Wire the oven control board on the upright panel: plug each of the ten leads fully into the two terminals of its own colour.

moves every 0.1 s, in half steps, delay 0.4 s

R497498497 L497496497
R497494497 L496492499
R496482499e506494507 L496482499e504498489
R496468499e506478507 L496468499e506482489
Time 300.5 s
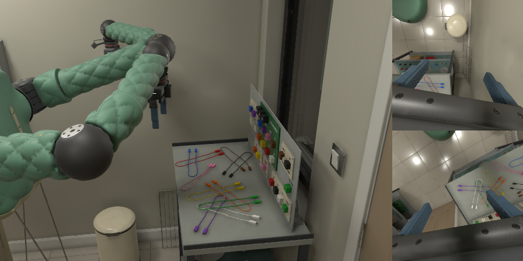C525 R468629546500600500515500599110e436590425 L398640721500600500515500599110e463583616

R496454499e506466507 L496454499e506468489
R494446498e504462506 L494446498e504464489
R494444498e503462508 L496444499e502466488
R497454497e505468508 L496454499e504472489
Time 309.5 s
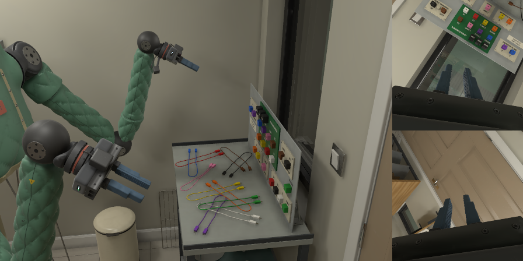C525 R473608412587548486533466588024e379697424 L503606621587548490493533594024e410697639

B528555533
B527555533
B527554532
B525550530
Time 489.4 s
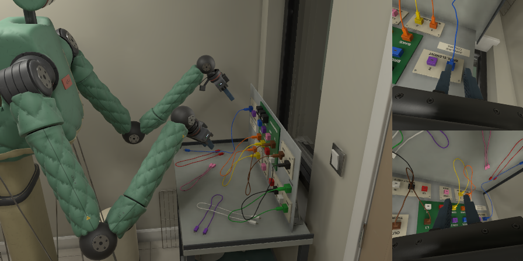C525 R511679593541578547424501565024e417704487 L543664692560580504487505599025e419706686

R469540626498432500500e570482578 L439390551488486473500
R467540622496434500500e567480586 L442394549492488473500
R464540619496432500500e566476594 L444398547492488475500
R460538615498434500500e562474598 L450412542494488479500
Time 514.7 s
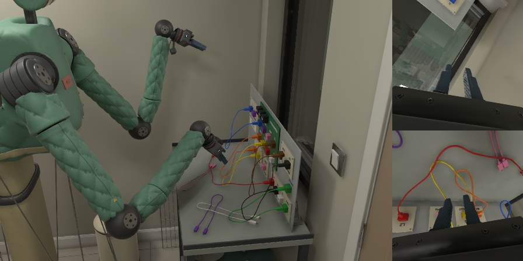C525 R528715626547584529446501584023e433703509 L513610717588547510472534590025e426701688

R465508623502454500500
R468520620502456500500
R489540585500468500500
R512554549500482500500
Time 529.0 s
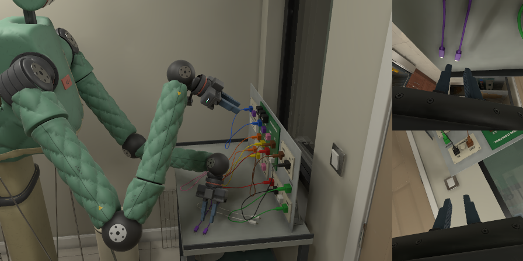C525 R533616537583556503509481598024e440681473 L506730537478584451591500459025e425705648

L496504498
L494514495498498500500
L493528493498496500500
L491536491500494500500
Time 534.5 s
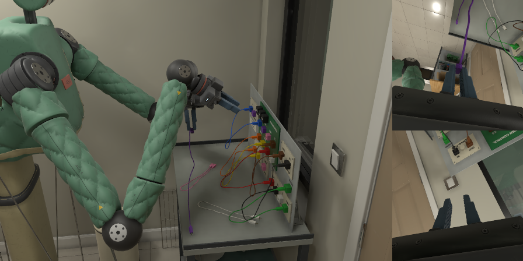C525 R533616538583556503509481598024e440681473 L495648566507584446599500514011e451680685

hold
hold
hold
hold
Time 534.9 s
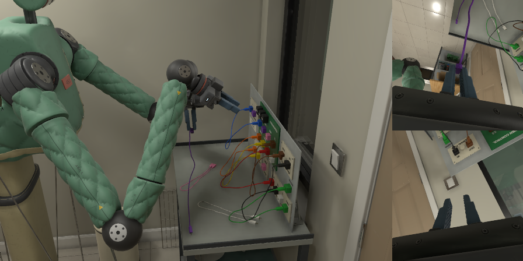C525 R533616538583556503509481598024e440681473 L495648566507584446599500514011e451680685

hold
hold
hold
hold
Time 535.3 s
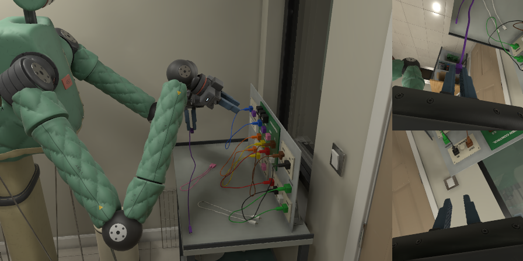C525 R533616538583556503509481598024e440681473 L495648566507584446599500514011e451680685

L505500508500494500500
L514504519500486500500
L527512536500474500500
L542520552498462498500
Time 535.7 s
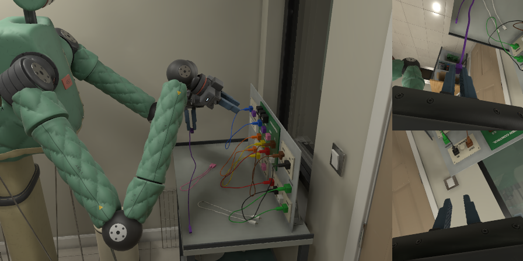C525 R533616538583556503509481598024e440681473 L495648566507584446599500514011e451680685

L558526571498450498500
L569532586500440500500
L574534591500434500500
L574536593500432500500
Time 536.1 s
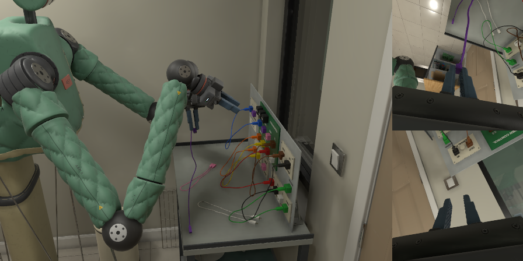C525 R533616538583556503509481598024e440681473 L499650570513584447597500524011e449681688

L574536593500432498500
L574536595500432498500
L574538597500432500500
L572536595500434500500
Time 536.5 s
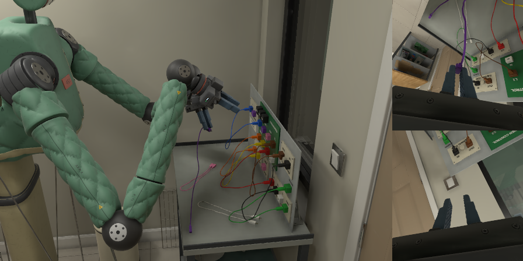C525 R533615538583556503509481598024e440681473 L513657586534583456579501562011e442685696

L572538595502434500500
L574538591502438500500
L580540571500454498500
L588540552500468498500
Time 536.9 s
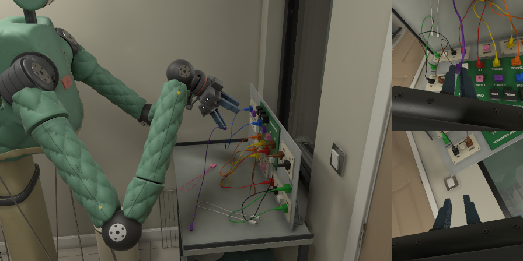C525 R533616538583556503509481598024e440682473 L529665606550583477540501592011e436689700

L582530527
L569520510500496500500
L548510506
L528500502
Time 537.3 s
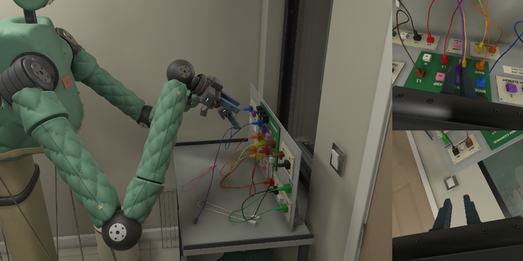C525 R533616538583556503509481598024e440682473 L546674624555584500498501600011e435690699

L512496501
hold
hold
hold
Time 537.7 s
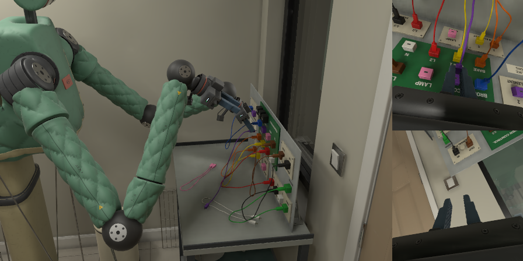C525 R533616538583556503509481598024e440682473 L562680628555584505490501600011e440688695

hold
hold
L502494504
L503492506502500500500
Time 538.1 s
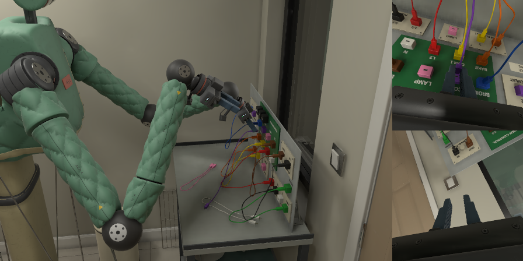C525 R533615538583556503509481598024e440681473 L564680628555583504491501600011e441687695

L505494506
L508496505
L510498503
L510500503500500498500
L510498503
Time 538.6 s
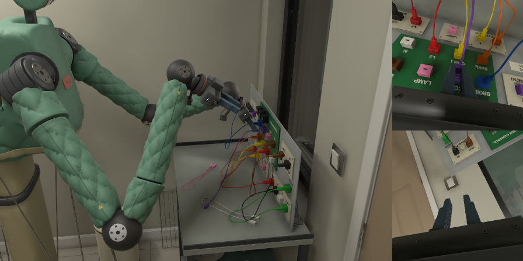C525 R533616538583556503509481598024e440681473 L564679629555584505491500600011e442686695

L512498505
L518498504500502496500
L522498504
L526498504
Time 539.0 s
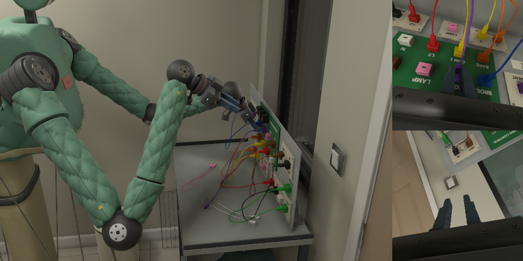C525 R533615538583556503509481598024e440681473 L566680629555583505491500600011e443685694

L530498505499500494500
L524498504
hold
L514498503499500494500
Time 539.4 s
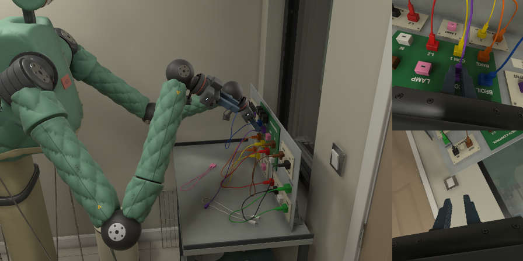C525 R533615538583556503509481598024e440682473 L568680629554584505491499600011e444685693

L506498503
L500496502498500496500
L496496502
hold
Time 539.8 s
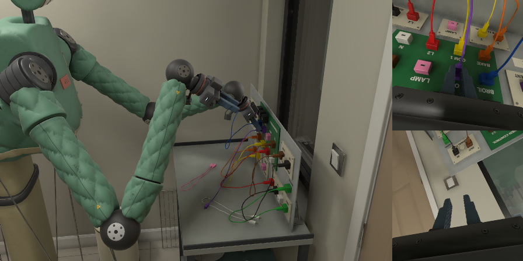C525 R533615538583556503509481598024e440682473 L569680629554584505491499600011e445684693

hold
L494494501500500500500
hold
hold
